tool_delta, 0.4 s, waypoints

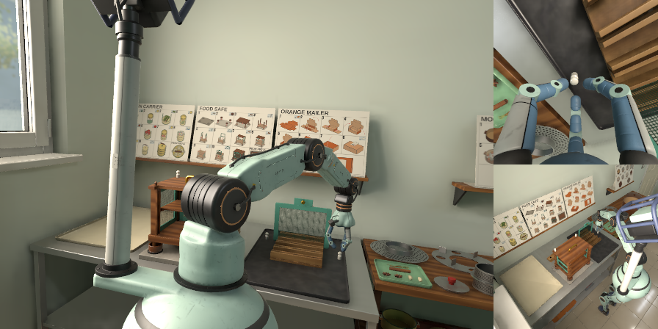R 404 474 1150, 0 100 -1, -26 1 97, 27, tips 0 -22 146, 19 11 146, -19 10 147. Base. Camera 533, 1 14 99, 100 -5 0

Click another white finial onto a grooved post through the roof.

R499498533499500501492t500504500i496498500m504498500
